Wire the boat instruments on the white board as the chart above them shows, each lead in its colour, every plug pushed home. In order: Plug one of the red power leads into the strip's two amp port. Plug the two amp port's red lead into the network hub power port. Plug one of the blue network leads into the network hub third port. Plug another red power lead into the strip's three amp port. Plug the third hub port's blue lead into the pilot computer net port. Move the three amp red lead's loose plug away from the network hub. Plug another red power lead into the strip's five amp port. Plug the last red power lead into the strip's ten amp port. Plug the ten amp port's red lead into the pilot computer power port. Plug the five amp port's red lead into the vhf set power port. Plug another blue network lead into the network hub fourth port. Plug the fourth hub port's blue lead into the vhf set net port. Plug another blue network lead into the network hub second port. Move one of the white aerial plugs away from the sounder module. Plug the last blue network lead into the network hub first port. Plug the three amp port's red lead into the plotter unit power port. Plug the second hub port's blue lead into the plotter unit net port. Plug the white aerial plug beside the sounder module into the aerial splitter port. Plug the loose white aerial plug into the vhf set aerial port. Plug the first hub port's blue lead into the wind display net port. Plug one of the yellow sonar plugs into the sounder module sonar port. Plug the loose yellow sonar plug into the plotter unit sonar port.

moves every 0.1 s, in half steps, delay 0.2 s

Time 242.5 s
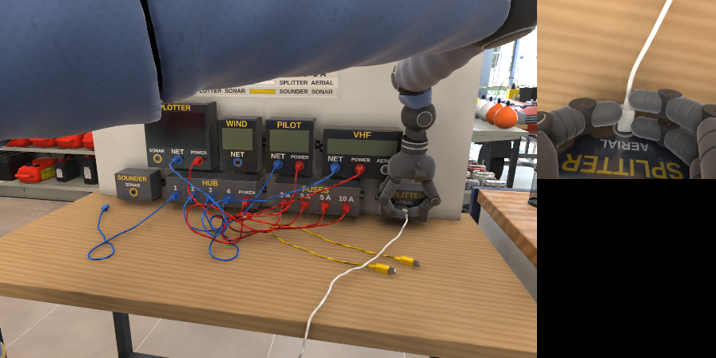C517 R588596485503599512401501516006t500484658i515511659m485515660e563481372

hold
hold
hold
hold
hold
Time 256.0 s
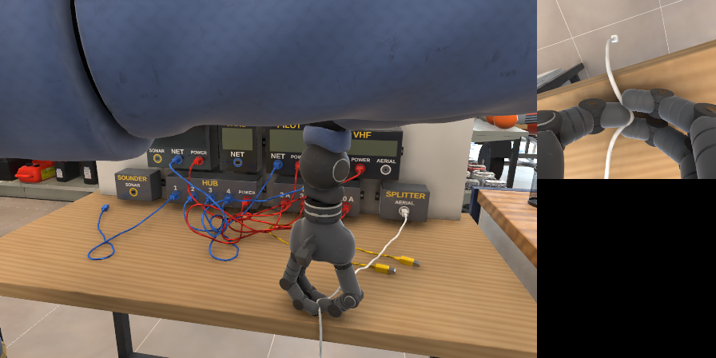C517 R523605397502600503416500554000t500493656i515504658m485504659e578491309

hold
hold
hold
hold
hold
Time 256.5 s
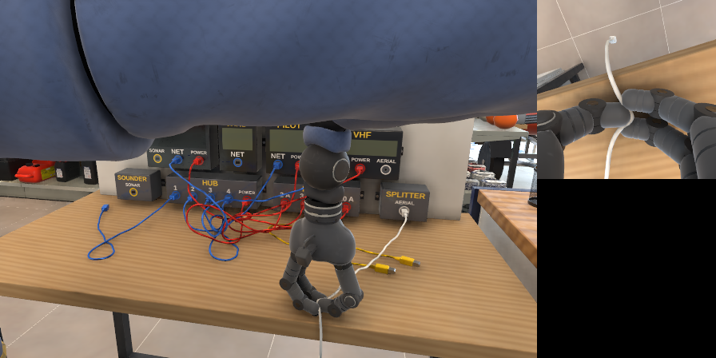C517 R523605397502600503416500554000t500493656i515504658m485504659e578491309

hold
hold
hold
R503480506500502500500
R509462513500506500500
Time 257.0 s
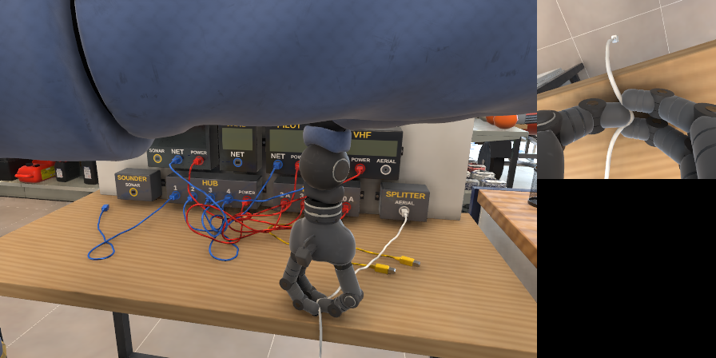C517 R522605397502600503416500554000t500493656i515504658m485504659e578491309

R514446519500508500500
R516438523500510500500
R520434526500512498500
R522434526498512498500e499474506
R524438526498512500500e497472506
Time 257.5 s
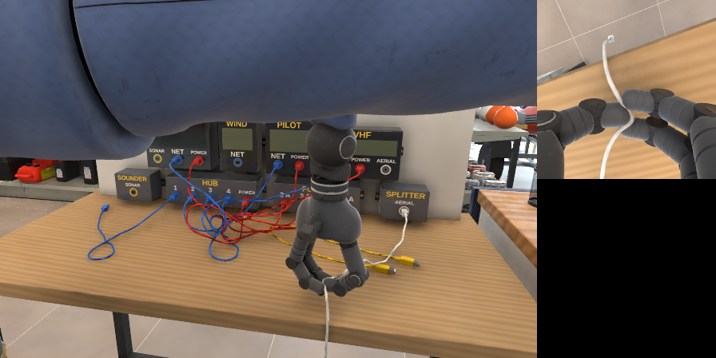C517 R526595401502600503419499559000t500493656i515504658m485504658e578489308

R527442528500514500500e496466502
R529444528500516498500e495456507
R531442527500516498500e493450507
R533440529500516500500e491452507
R535440531500516500500e491454509
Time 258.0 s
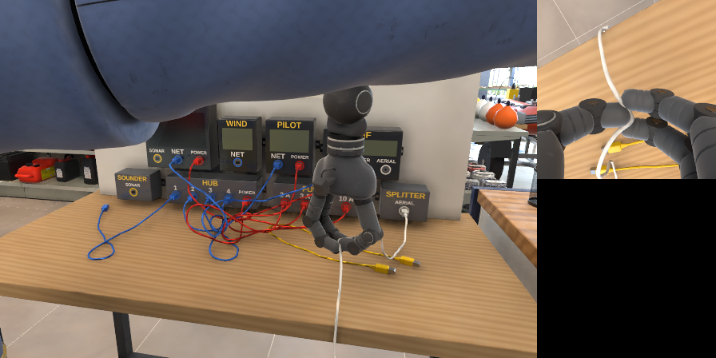C517 R533580408502600503427500568000t500493656i515504658m485504658e577479311

R535442531500514498500e491456511
R533442529500514498500e489454513
R533442529500514498500e487454513
R533442529500514500500e485454515
R533442529500512500500e487458513
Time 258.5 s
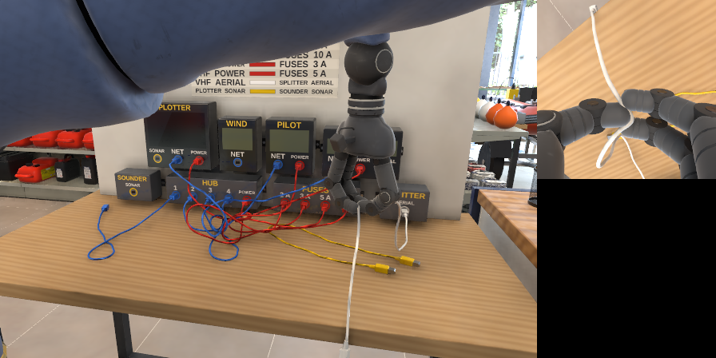C517 R543565416503600502437500578000t500493656i515504658m485504658e574466313

R533444527500510498500e487460515
R526452524500508498500e487464515
R520462518500506498500e489472513
R511476509
R502490502
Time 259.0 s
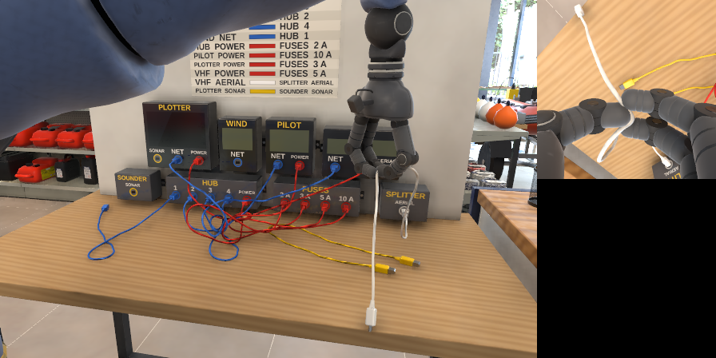C517 R552551424503600502446500584000t500493656i515504658m485504658e571454317

R498496498500500500500
hold
R496498500
R483500512
R466502525500502500500
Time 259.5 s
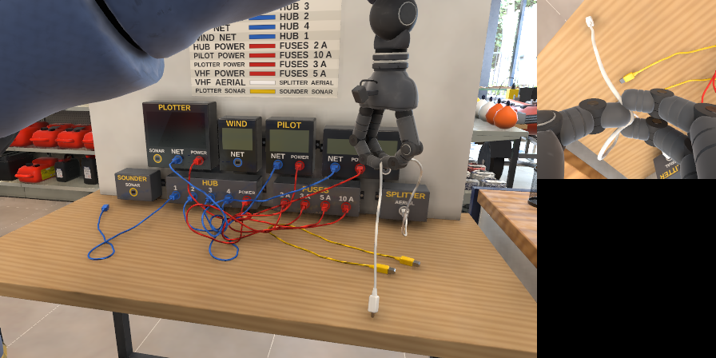C517 R554548425503600502447500585000t500493656i515504658m485504658e570452318

R449502541m500488493
R440504549500502500500e483474558
R434504554500504500500e478472568
R433506556500506500500e478478570
R444508553e481486562
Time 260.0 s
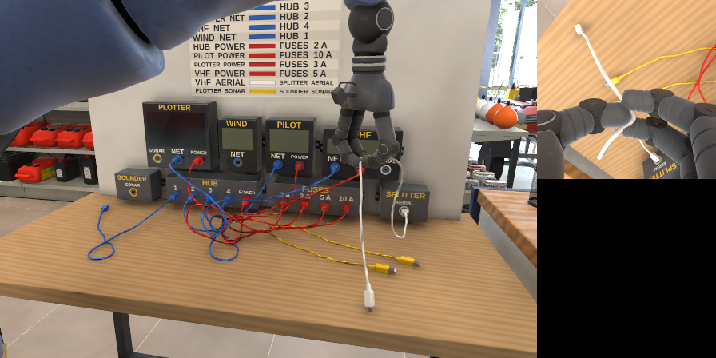C517 R545550434503600501448501585000t500494656i515504658m485504658e567447328

R464512545502504502500e486496549
R508514517502506502500e501512514
R551512485502506500500e520526472
R575512465502506500500e528534449
R579510461502506500500e525534448
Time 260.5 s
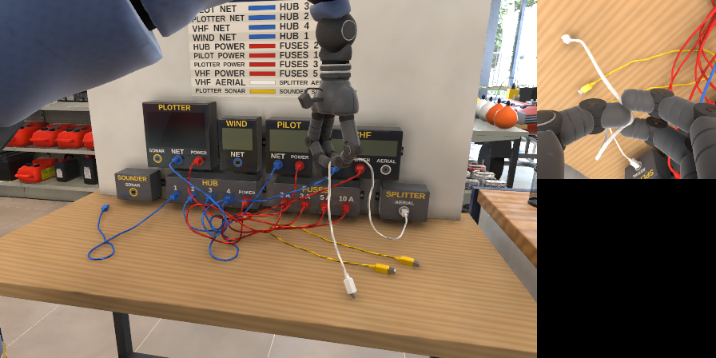C517 R535553446504600501452501588000t500494656i515504658m485504658e562442343

R577510463500506500500e522532454
R575510463500506500500e520532456
R575510463500506498500e518532458
R577510461500506498500e517532460
R577512463500508498500e517534462
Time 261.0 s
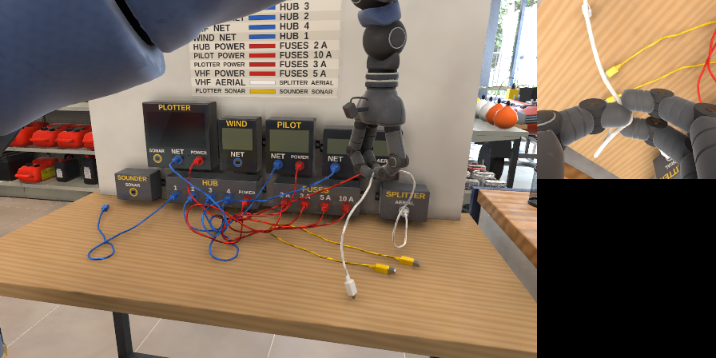C517 R556557437503600502457500590000t500494656i515504658m485504658e568450329

R575518461500508498500e515534465
R567528460500506498500e515538465
R559538459500506498500e515542467
R548552458500506498500e517554466
R540560458500506498500e519570466
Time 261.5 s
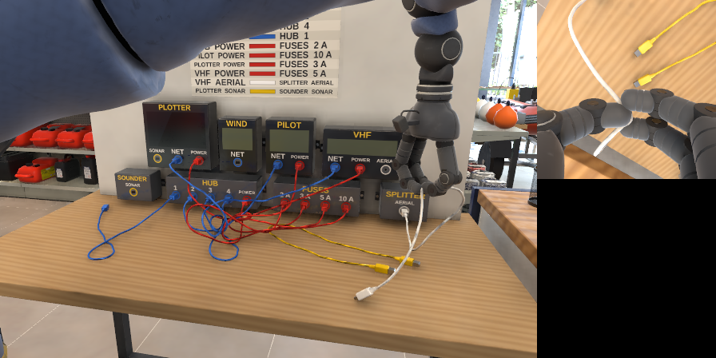C517 R577562426503600501463500593000t500494656i515504658m485503658e572459318

R536564457500506498500e517572464
R534566457e515572463
R532564457500504498500
R532564457500506500500
R531558461
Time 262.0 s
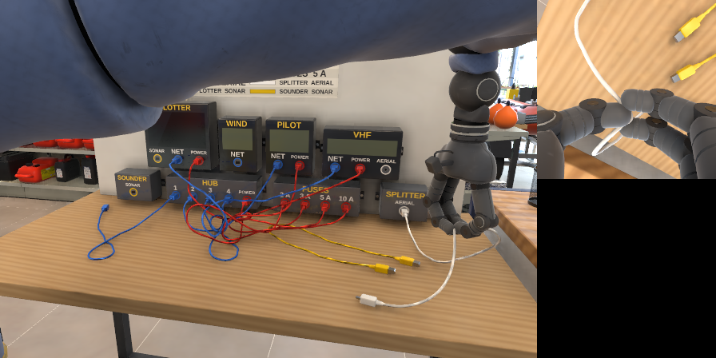C517 R588579415503600501467500594000t500494656i515504658m485503658e577476308

R527552465502502498500e504548476
R522540474502502498500e504550476
R516530478
R507516487
hold
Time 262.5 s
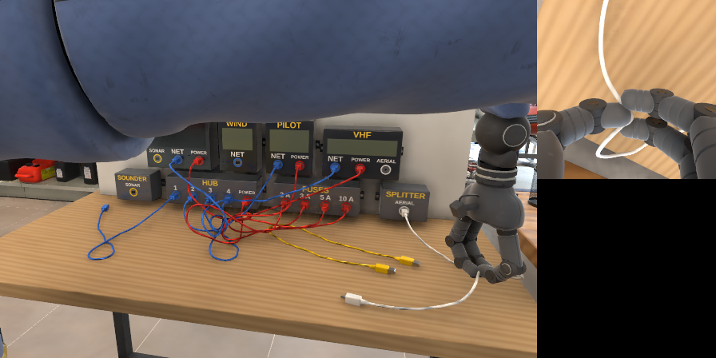C517 R597595406503600501470500595000t500494656i515504658m485503658e578489300

hold
R498494498
hold
hold
R498506498t500511493i500491495m500490494
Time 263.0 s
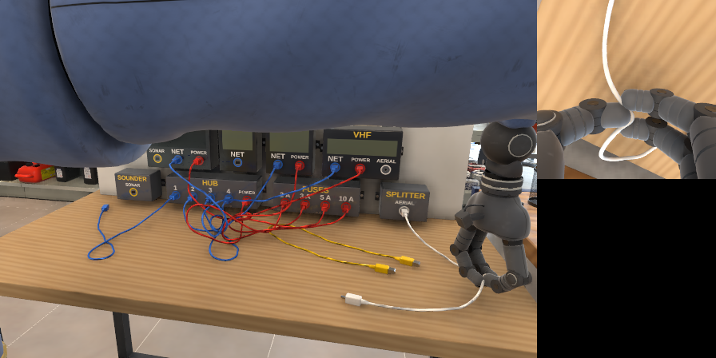C517 R598597404504600501470500596000t500494656i515504658m485503658e578491298

R498514498t500500498i500502499m500501498
R498518498t500484503i500517502m500517501e501510510
R496516498t500477503i500524502m500523502e501512508
R496508498t500475504i500524502m500524502e501508506
Rt500487501i500514501m500514501e500504504
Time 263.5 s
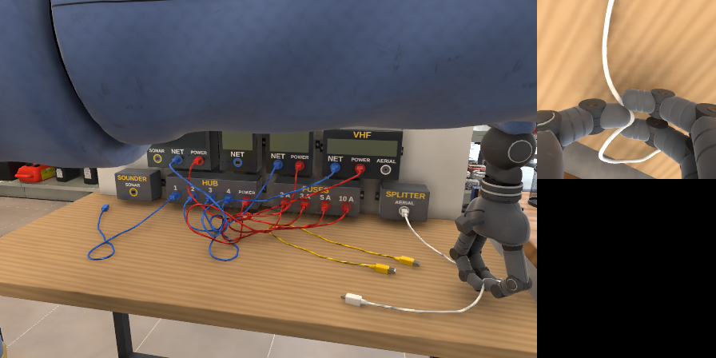C517 R598600404504600501470500596000t500492655i515507658m485506657e578491299

R498496500t500496500i500505500
hold
Rt500501500i500499500
R498496498
hold
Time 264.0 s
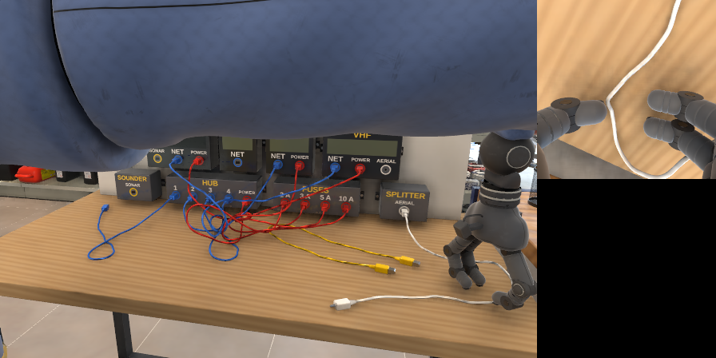C517 R598602404504600501470500596037t500469658i515529660m485529660e578493299

hold
hold
R498494498
R499482492
R501470486
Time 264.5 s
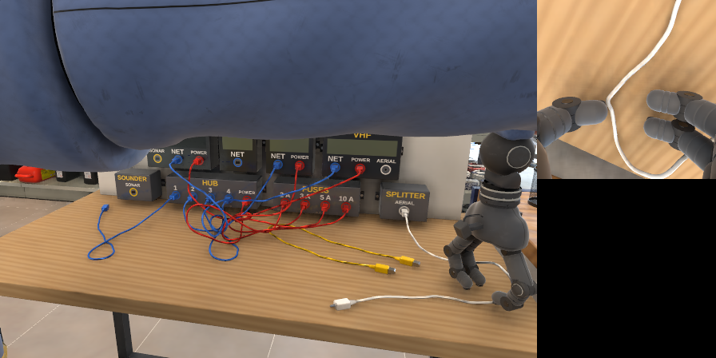C517 R598602404504600501470500596036t500470659i515529660m485529660e578493299

R501462488
R499458494
R498458496
R497464494e498482500
R495472490e498476498
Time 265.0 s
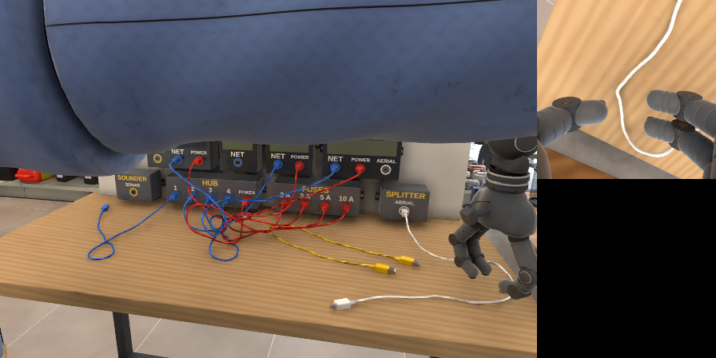C517 R599594402504600502470500596036t500470659i515529660m485529660e578493296

R495474488e497476494
R495476486e497480494
R495482488e498482498
R497488492
R498492496
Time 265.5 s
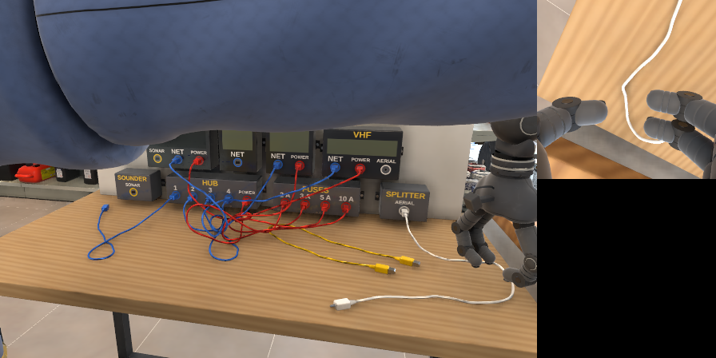C517 R598588400504600501470500596036t500470659i515529660m485529660e577489293

hold
hold
R498494500
R498482498e501480506
R496464498e501464506
R496450498e501450506
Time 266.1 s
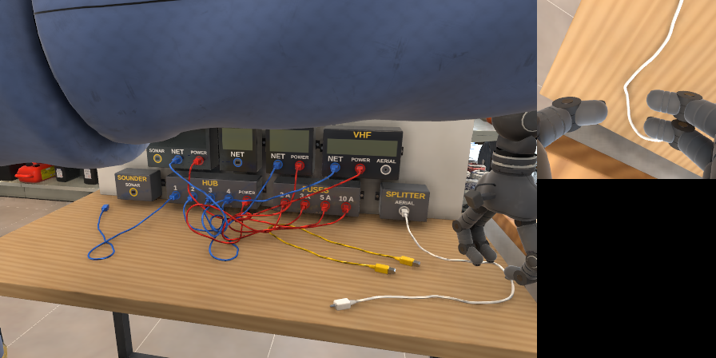C517 R598586399504600501470500596036t500470659i515529660m485529660e577488293

R496444498e500450504
R498438500e500450504
R498442498e500452504
R498450498e501452506
R498462498e501452506
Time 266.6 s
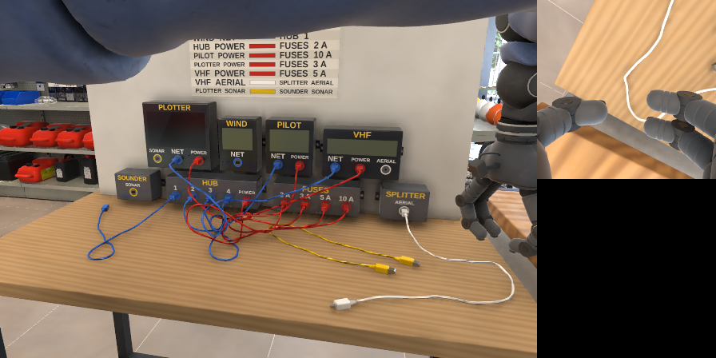C517 R598573399504600501470500596036t500470659i515529660m485529660e577476293

R496478498e500470504
R496490498
hold
hold
hold
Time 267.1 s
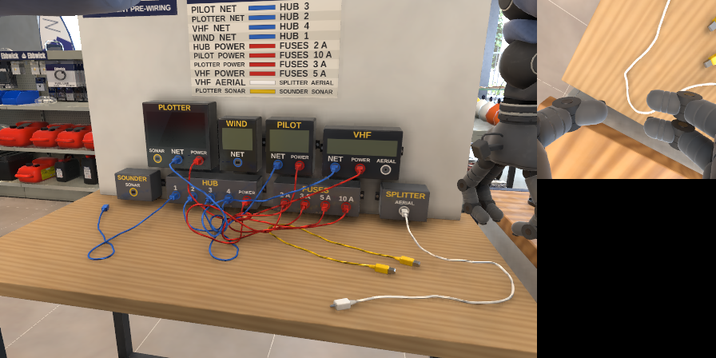C517 R598567399504600501470500596036t500470659i515529660m485529660e577467293

R494496499500498500500t500501500i500499500m500499500
R478500498500484500500t500505500i500495500m500495500
R458506500500464498500
R442510499500444498500t500504500i500495500m500495500
R434512500500428498500t500498500i500499500m500500501
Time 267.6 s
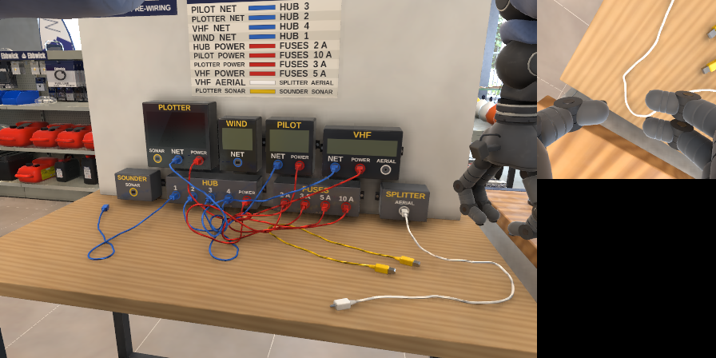C517 R595567399503600501463500593031t500472659i515526660m485527660e577468293

R434512498502418500500t500502498i500497499m500497499e501530486
R438510499502414500500t500501500i500499500m500499500e501532488
R444510497502414500500t500504498i500496498m500496498
R444510499502412500500t500501501i500500501m500499501
R446510499502410500500t500504499i500497499m500497499
